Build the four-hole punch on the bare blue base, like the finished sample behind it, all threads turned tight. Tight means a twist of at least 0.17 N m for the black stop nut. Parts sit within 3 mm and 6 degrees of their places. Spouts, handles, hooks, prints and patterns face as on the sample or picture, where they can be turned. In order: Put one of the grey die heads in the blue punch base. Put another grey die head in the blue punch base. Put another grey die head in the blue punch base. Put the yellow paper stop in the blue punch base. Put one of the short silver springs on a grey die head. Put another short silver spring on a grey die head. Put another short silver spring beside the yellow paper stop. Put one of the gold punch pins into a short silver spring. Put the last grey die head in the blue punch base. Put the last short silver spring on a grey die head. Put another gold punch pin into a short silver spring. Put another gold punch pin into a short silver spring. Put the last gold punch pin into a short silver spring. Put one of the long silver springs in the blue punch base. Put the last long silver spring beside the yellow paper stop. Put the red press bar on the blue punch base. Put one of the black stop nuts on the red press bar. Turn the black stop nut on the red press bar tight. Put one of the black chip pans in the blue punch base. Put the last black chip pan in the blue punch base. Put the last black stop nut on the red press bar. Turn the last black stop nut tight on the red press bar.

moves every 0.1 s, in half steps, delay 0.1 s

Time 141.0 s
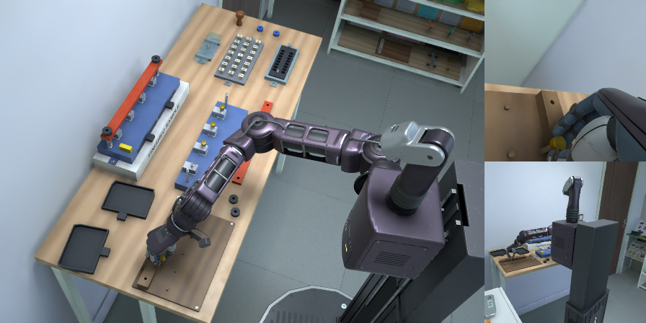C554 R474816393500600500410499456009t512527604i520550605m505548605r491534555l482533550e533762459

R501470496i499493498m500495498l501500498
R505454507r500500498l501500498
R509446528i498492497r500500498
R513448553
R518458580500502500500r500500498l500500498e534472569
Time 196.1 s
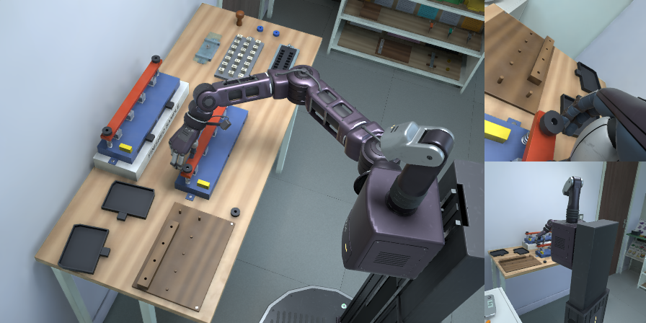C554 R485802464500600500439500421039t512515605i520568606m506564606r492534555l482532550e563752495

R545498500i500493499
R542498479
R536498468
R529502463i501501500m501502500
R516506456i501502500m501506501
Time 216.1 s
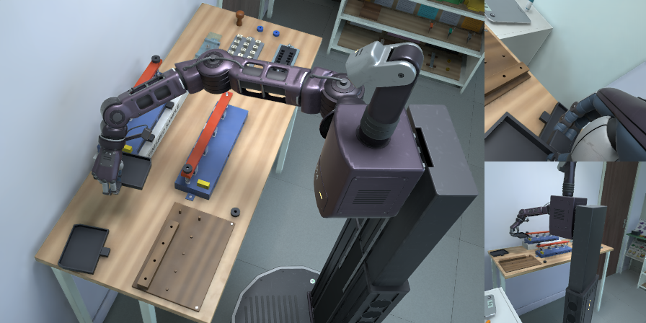C554 R444787429501600505482505402020t512523605i520555606m505555605r492536547l482535543e504726478

R575504522502468500500
R587506526502464500500e532496559
R591506526502462500500e534492557
R593506527500460500500e535494553
R593508527500460498500e538498549
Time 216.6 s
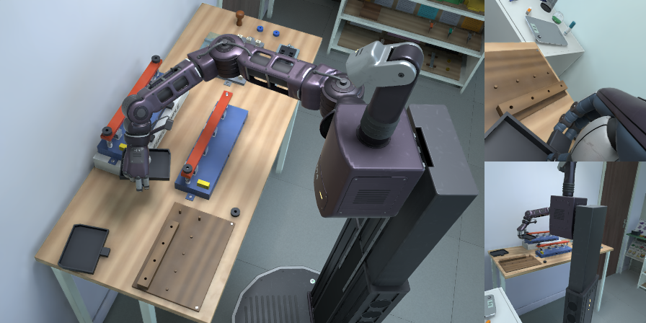C554 R464789436498600506511506401020t512523605i520555606m505555605r492536547l482535543e513725493

R595508527502460498500e540498548
R595508527502460498500e539498544
R595508527500460498500e538498539
R592508529500462498500e536498535
R590506528502462500500
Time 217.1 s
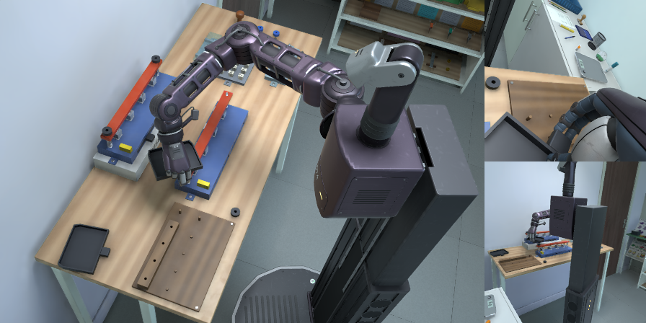C554 R488791444496600506545507411020t512523605i520555606m505555605r492536547l482535543e523725504

R593508527502460500500
R593508527502460498500
R589508526502462498500
R579508522502462500500
R571514521500462500500
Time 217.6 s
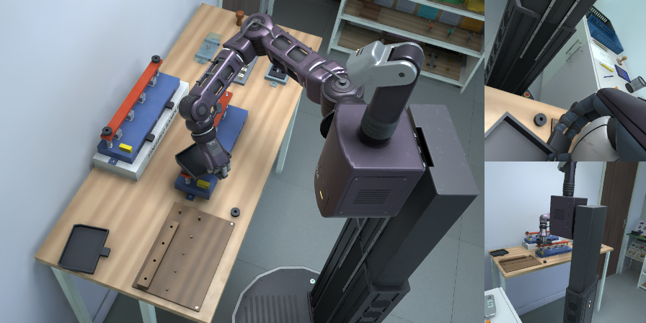C554 R511794451494600505572508432020t512523605i520555606m505555605r492536547l482535543e533725511

R573532521500466498500e524504514
R581550525502472498500
R581568523502472500500
R573578521500472500500
R562582517500474500500
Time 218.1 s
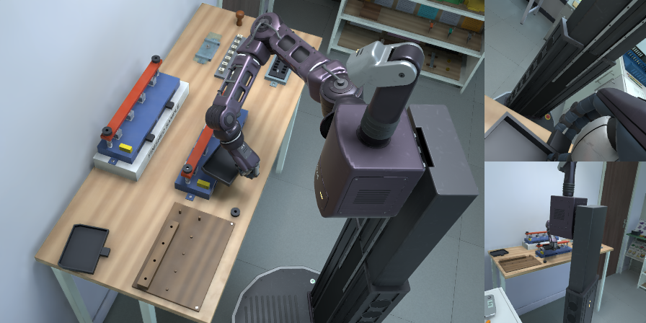C554 R530806458492600504589509455020t512523605i520555606m505555605r492536547l482535543e538729514

R548578515502480500500
R533564510502486500500
R518544503
R506522499
hold
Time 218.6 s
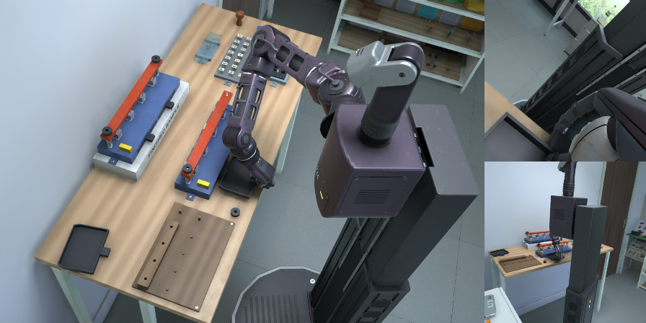C554 R539822461492600503594508467020t512523605i520555606m505555605r492536547l482535543e538736512

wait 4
R498498498
hold
hold
hold
R498500500
R494502501
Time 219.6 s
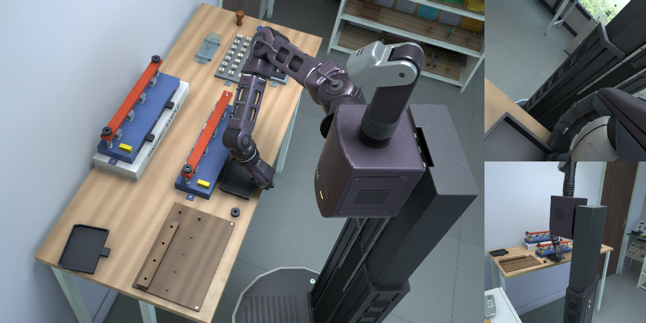C554 R539823461492600503594509467020t512523605i520555606m505555605r492536547l482535543e538736512

R491502503500498498500
R489502502501498496500
R489502502e489494496
R489500502e491494496
R487498502
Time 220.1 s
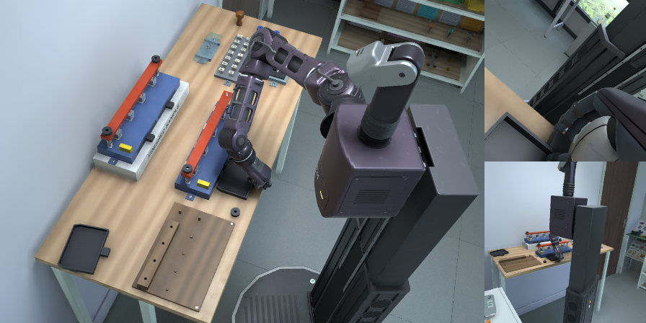C554 R537824462494600503594507468020t512523605i520555606m505555605r492536547l482535543e536736511

R489498502
R489498502
R491500503
R494500499
hold
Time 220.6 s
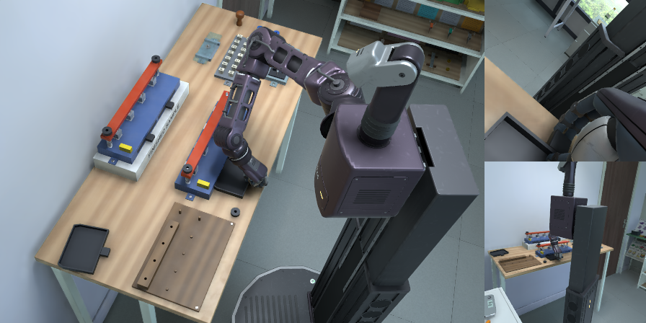C554 R534824463494600503594507468020t512523605i520555606m505555605r492536547l482535543e535735510

hold
Rt502519494i498489496m500491497
hold
hold
hold
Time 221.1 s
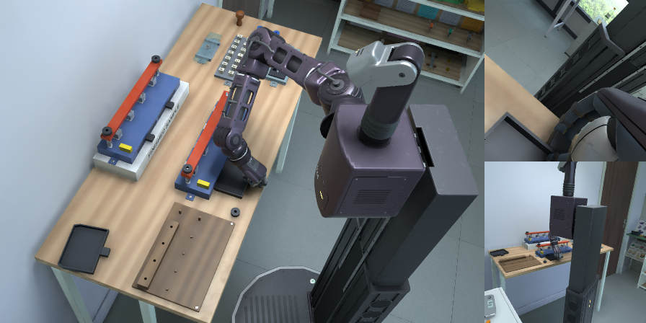C554 R534823462494600503594507468020t512522605i519554605m505555605r492536547l482535543e535736510

R502500500
hold
hold
hold
R487498502
R472498507
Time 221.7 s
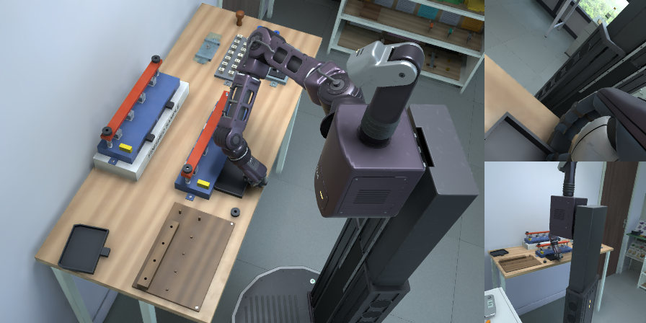C554 R534824463494600503594507468020t512522605i519554605m505555605r492536547l482535543e535735510

R459500511
R455500514
R459500511
R470500507
R485500503
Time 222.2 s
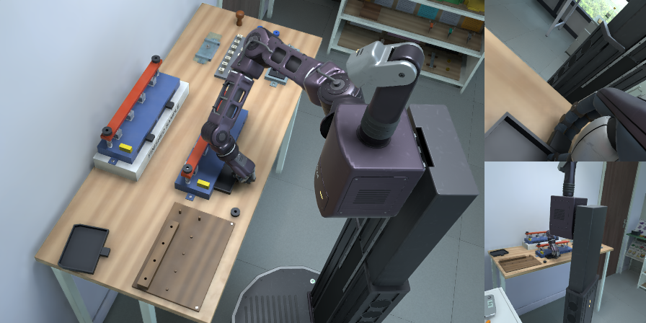C554 R524824466494600503594507468020t512522605i519554605m505555605r492536547l482535543e532735509

hold
hold
hold
R500498498500502500500t501510498i500495499m500496499
Rt501500500i500499500m500499500
R502500498500500500500t500498500i500502500m500502500
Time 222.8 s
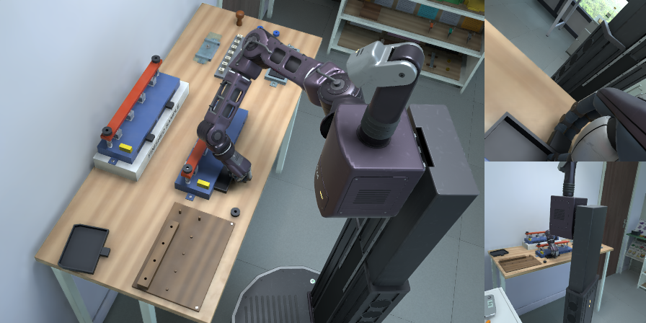C554 R522824467494600503594507467021t512522605i520555605m505555606r492536547l482535543e532735509

R502500498t500496500i499504500m500504500
Rt500495500i500507500m500507500r500500501l500500501
Rr500498505l500498504
Rt501498500r500499504l500499503
Ri500501500l501498503
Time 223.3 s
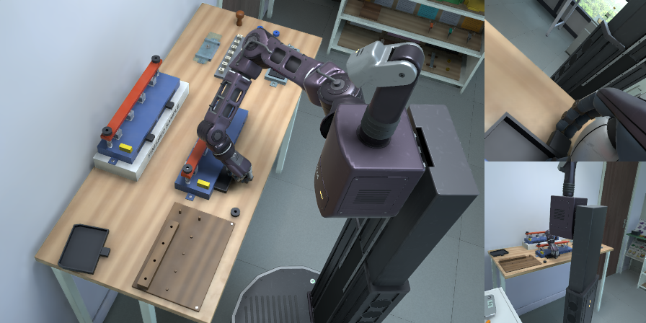C554 R523824467494600503594507468033t512516605i520562605m505562606r492534550l482534545e532735509

Rr500500502l501499504
hold
R500490500499500496500t500501500r500500502
R498476500494500491500r500500502
R507472495494500489500
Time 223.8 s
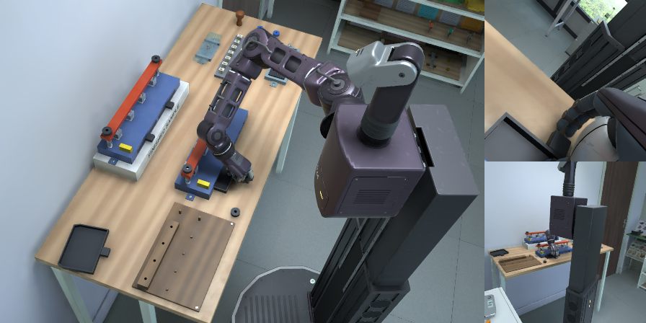C554 R523822467496600502594504467034t513516605i520562605m505562606r492534553l482532549e532735509

R528480489r500500502
R548494482
R561506478
R550518481
R528526489
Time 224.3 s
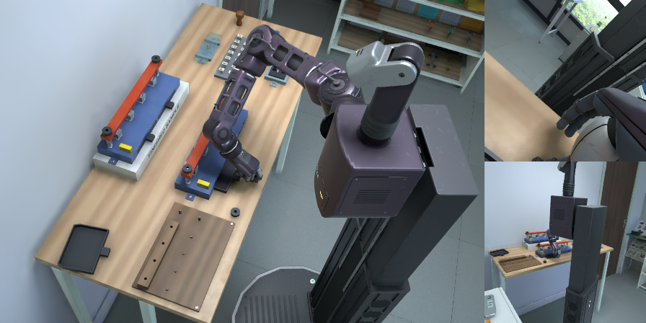C554 R532820463500600500595500468033t513517605i520562605m505562606r492534555l482532550e536735511

R501524496
R481510505e489500494
R468500508e489492496
R461498513
R461500511
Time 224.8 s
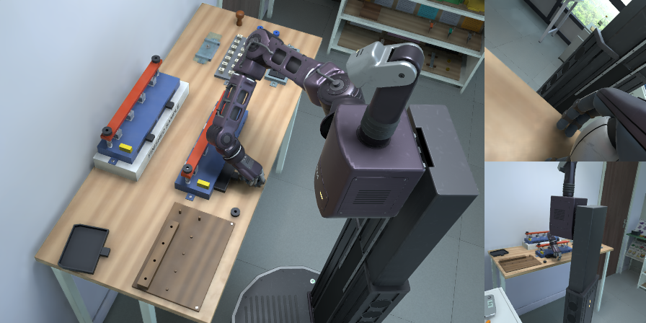C554 R530824464500600500595500467033t513517605i520562605m505562606r492534555l482532550e533736509

R466500510
R474498508
R481498505
R487500502
hold
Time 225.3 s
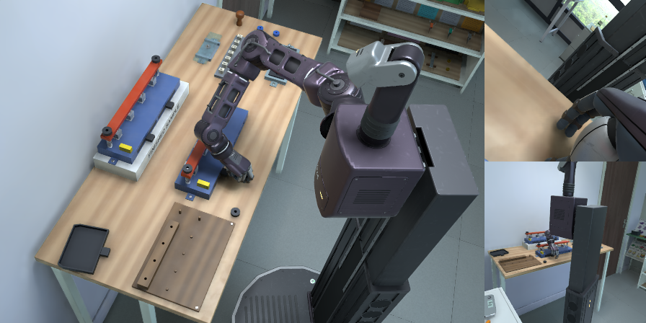C554 R522824467500600500595500467031t513518605i520562605m505562606r492534555l482532550e531736508

R507498497t500497500
R522494492t500496500
R526494490
hold
hold
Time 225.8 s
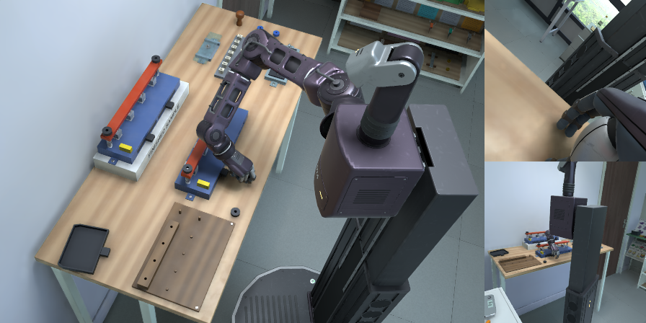C554 R526823466500600500595500468034t513516605i520562605m505562606r492534555l482532550e533736509

Rt500501500
hold
R500496498t500499500i500502500m500502500
R501480496t500498500
R497464493500502500500
R486464487498514500500
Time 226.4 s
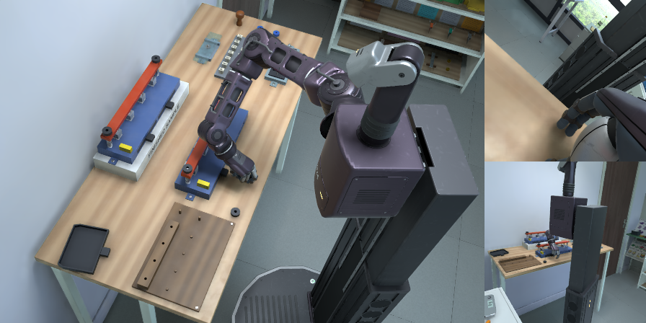C554 R525820465500600500595500467036t513515605i520564606m505564606r492534555l482532550e533734510

R473474479498526500500
R464478473500536500500
R461478469500538498500e491492496
R459480468498538498500e491490496
R461480469498538500500
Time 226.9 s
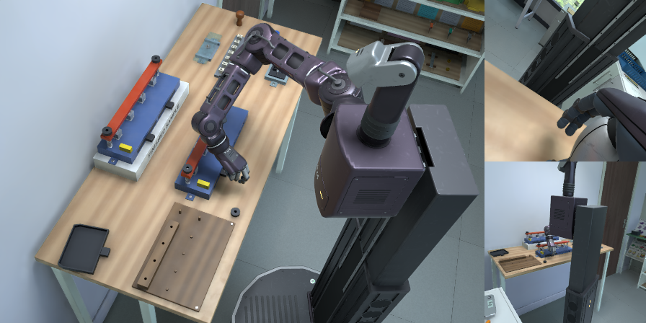C554 R518814460501600499583499444037t513515605i520564606m505564606r492534555l482532550e532732510

R459478468498540500500
R461478471498540500500
R459478468498540500500
R461478469500538500500
R459478468500538500500
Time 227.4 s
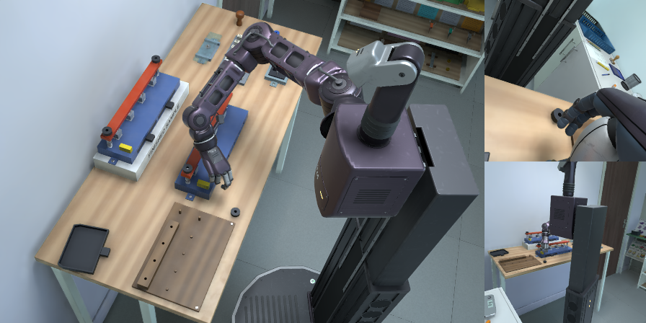C554 R507808452501600497558497418037t513515605i520564606m505564606r492534555l482532550e531731509

R459478468498538500500
R461480469498540500500
R465482471498540500500e494490499
R468484474498538500500
R468486476498538500500
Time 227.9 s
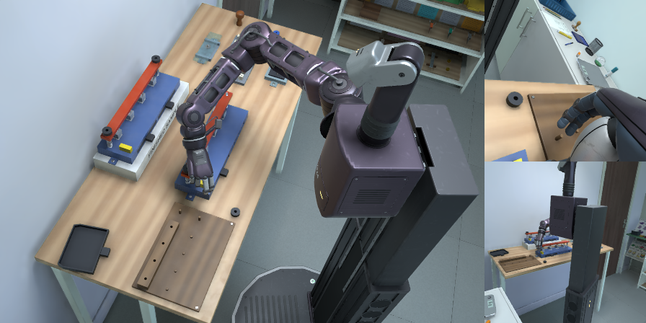C554 R497803444501600496526496404037t513515605i520564606m505564606r492534555l482532550e529729508

R461492471500538500500
R454496463500540500500
R452502461498540502500
R454506463498538502500
R455508466498538502500e472494477
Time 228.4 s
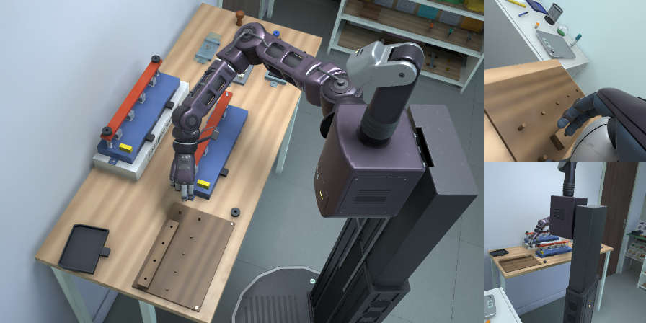C554 R485802436500600495491495401037t513515605i520564606m505564606r492534555l482532550e524730504

R457510466500538500500
R461510469500540500500
R465508471500540502500
R466506474500540502500
R467508470498538502500
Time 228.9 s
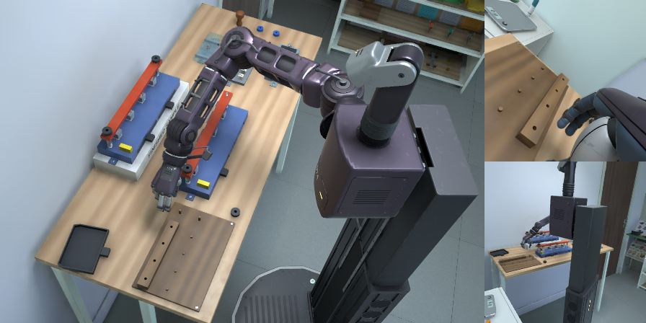C554 R474805429497600495458494409037t513515605i520564606m505564606r492534555l482532550e516726497

R463510469498538502500
R461510469500540502500
R459508470500542502500
R459508470500542502500
R461508471500540502500
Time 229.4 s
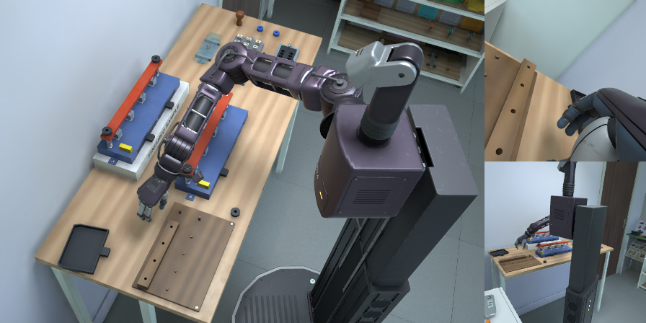C554 R464807421495600495430493429037t513515605i520564606m505564606r492534555l482532550e515739490

R463508471500540502500
R465508471498540502500
R465508471498540502500
R463510469500538502500
R459510466502538502500
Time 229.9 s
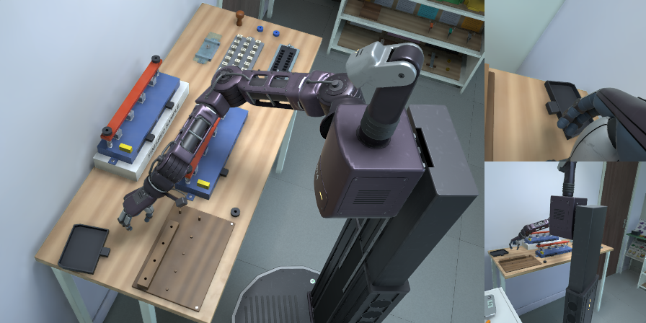C554 R454810414493600496409492459037t513515605i520564606m505564606r492534555l482532550e512749478

R457510466502538502500
R457510466500540502500e482516428
R459510466500540502500
R461508469501538504500
R465508469502536502500
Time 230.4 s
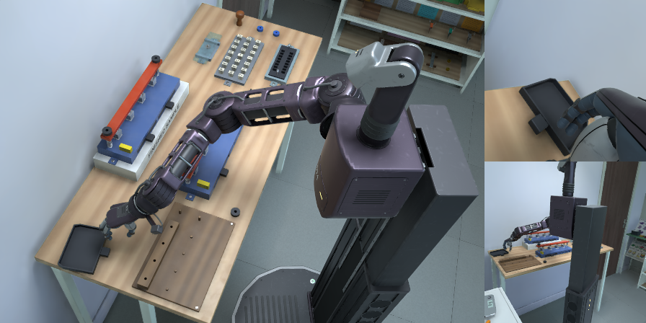C554 R442813405491600499401491492037t513515605i520564606m505564606r492534555l482532550e508753459

R466508472502534502500
R474504477500526502500
R484502485500518502500
R493500493
hold
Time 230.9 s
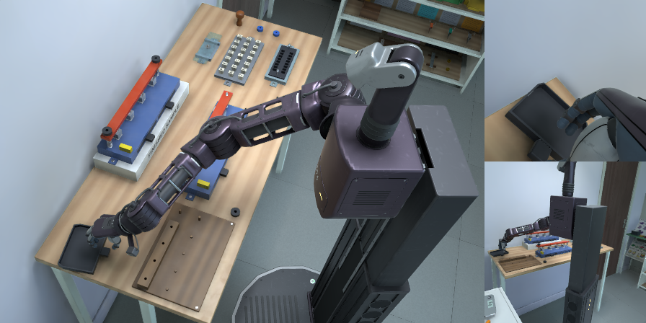C554 R435815400490599501402490516037t513515605i520564606m505564606r492534555l482532550e507754444

hold
hold
hold
R500510498
R498524500502500500500
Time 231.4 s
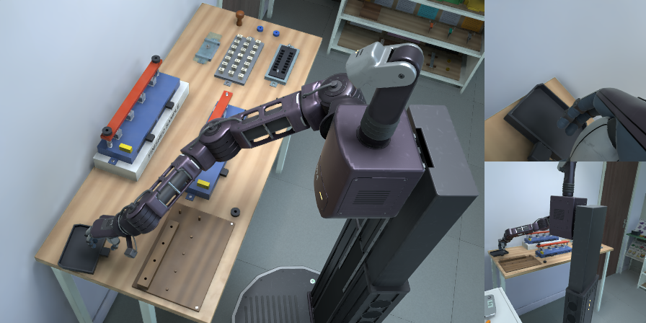C554 R435815400490599501402490516037t513515605i520564606m505564606r492534555l482532550e508754444

R498536500
R498540498
R498534498
R500522500
R500510500
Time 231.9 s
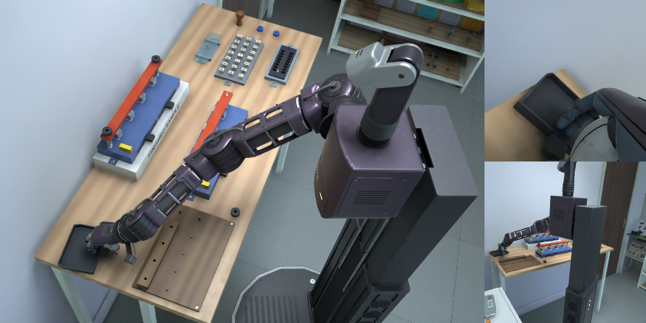C554 R434824400490599502402490516037t513515605i520564606m505564606r492534555l482532550e510757437

hold
hold
Rt500506500i500495500m500494500
hold
Ri500494500m500494500
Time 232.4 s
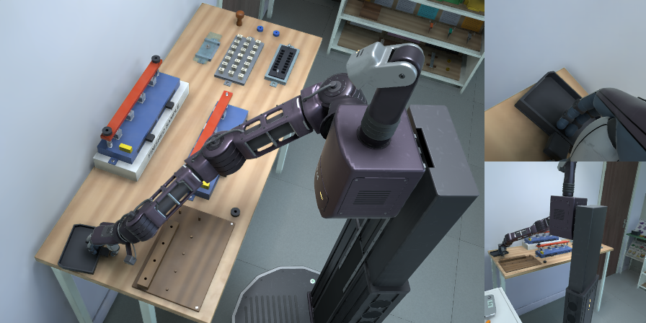C554 R434824400490599502402490516030t513518605i520561606m505560606r492534555l482532550e510756436

R502500498t500505500i500494500m500494500
Rt500505500i500494500m500494500
Rt500505500i500494500m500494500
Rt500502499i500498499m500498499
Rt501509497i500496498m500496497r500500499
Rt501516495i499493497m500493496r500500497l500500498
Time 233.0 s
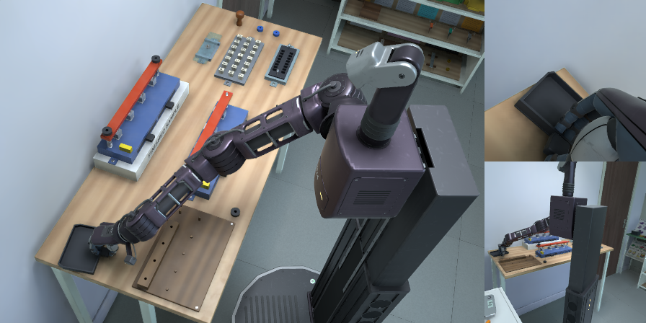C554 R434824400490599502402490516022t513520605i520555606m505555606r492534555l482532550e510757436

Rt502520494i499492498m500491496
R502496498l501500498
R502484498r500500498l501501498
R500468498r500500498
R500462500i499491497r500500498l500500498
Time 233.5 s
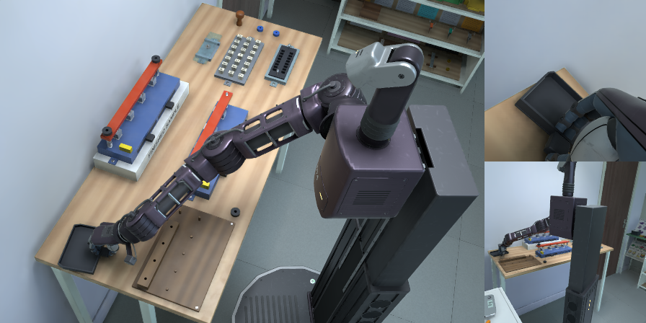C554 R434823400490599502402490516020t513522604i520555605m506554605r492534552l483533547e509756439

R502464500
R502478498r500500498l500500498
hold
hold
R502498498r499501498l500501499
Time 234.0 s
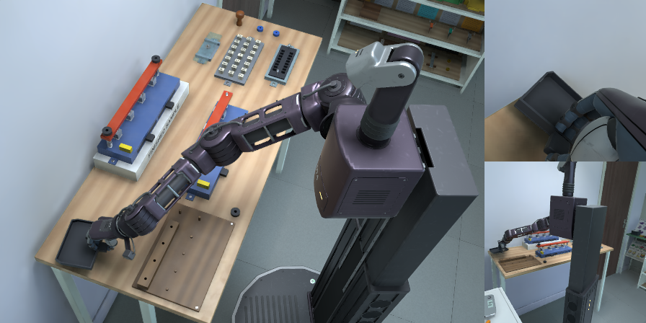C554 R434817400490599502402490516020t513522604i520554605m506554605r492534549l482533544e508755441

hold
R504494501e494492501
R502484498e496480501
R502468498e498468500
R502454498e500458502
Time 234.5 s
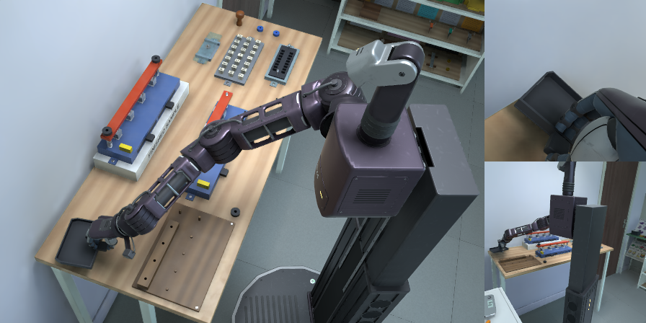C554 R434814400490599502402490516020t513522604i520554605m506554605r491535548l482534543e508751442

R502442498e497452506
R502446498e497454504
R502456500e500458500
R502458500e500458498
R502454498e500456498
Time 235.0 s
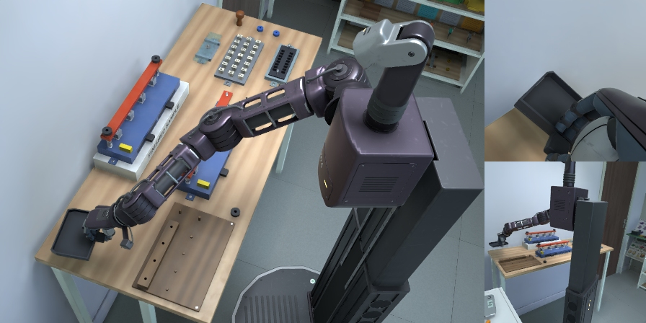C554 R434801401490599502402490516020t513522604i520554605m506554605r491535548l482534543e507739443

R503450496e500454500
R503454496e500456500
R502460498e500458498
R502474498e503464492
hold
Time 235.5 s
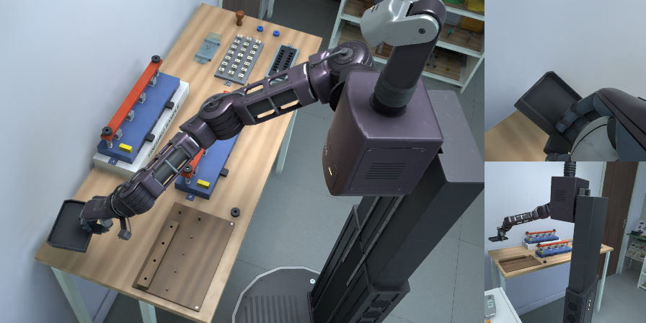C554 R434791400490599502402490516020t513522604i520554605m506554605r491535548l482534543e508728442

hold
hold
hold
hold
hold
Re506508499
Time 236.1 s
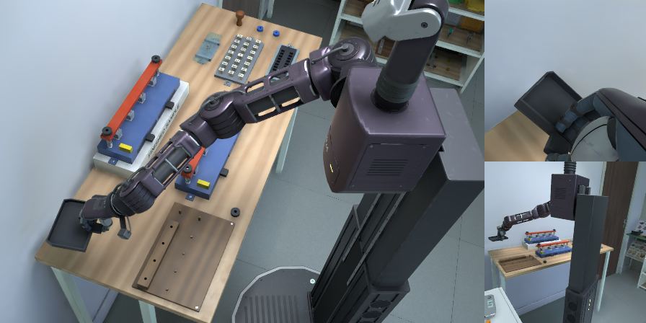C554 R434791400490599502402490516020t513522604i520554605m506554605r491535548l482534543e508728442

Re513520494
Re520528491
Re520530489
Re523530486
Re521528483
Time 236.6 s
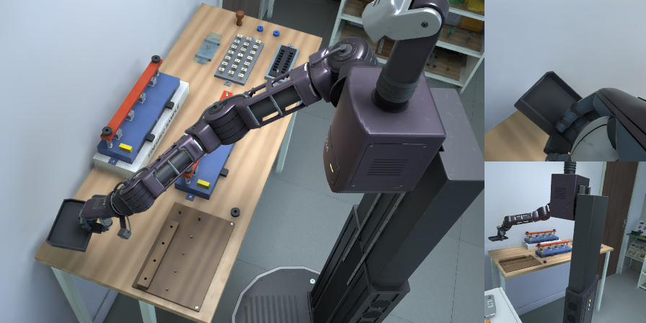C554 R434791400490599502402490516020t513522604i520554605m506554605r491535548l482534543e512734439

Re522524480
Re522524480
R515498507500502502500
R531498522
R552498540500502502500
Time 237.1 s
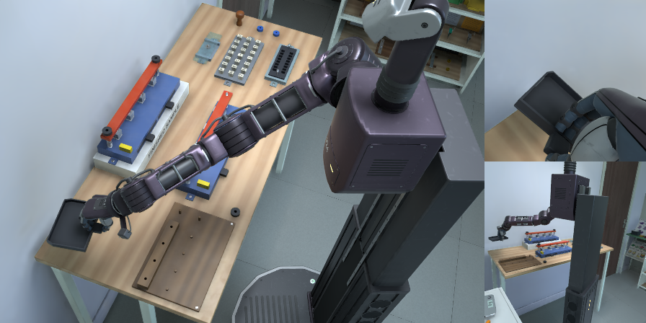C554 R436791401490599502402489517020t513522604i520554605m506554605r491535548l482534543e518741440

R571498555500502500500
R586498564500504500500
R592498567502504500500
R594500568502504500500t503518495r500501499l500501499
R593500570500504500500
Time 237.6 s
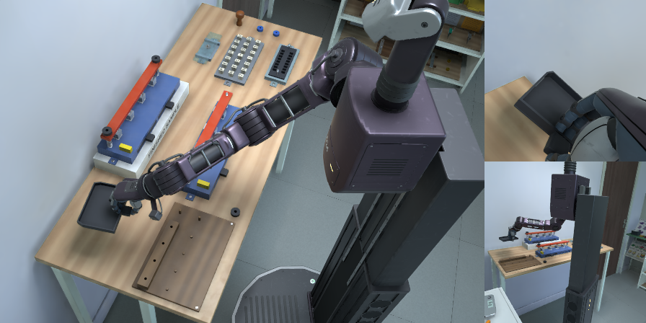C554 R455790417489599502403489519020t513522604i520554605m506554605r491535547l482534543e534753461

R593500570500504500500
R593500570
R591500569502504500500
R591500569
R592500567500504500500
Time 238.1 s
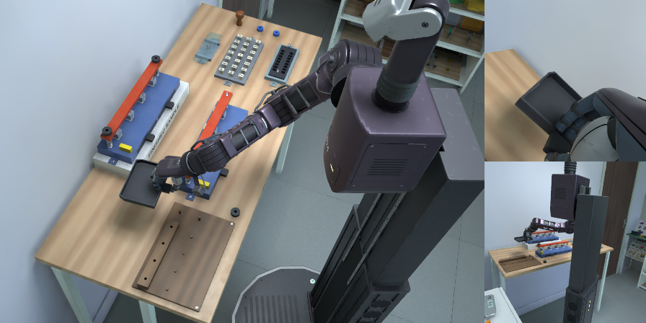C554 R478790436488599503403488522020t514522604i520554605m506554605r491536547l482535542e555755482

R592500567500504500500
R591500569500504500500
R591500571500504500500
R589500569500504500500
R589502569502504500500
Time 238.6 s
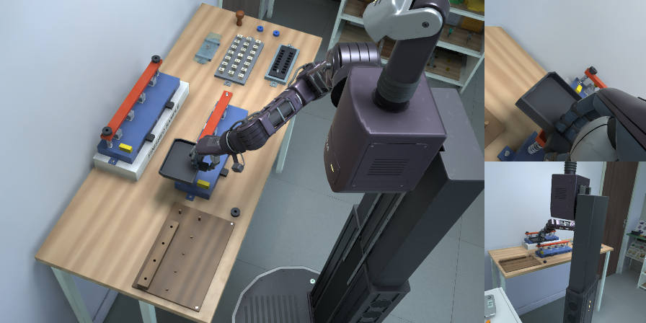C554 R502790455488599503404487526020t514522604i520554605m506554605r491536547l482535542e576744501

R589506569502504500500
R588514567502504500500
R586526566502504500500
R584536564500504500500e538422535
R580546561500504500500e528438525
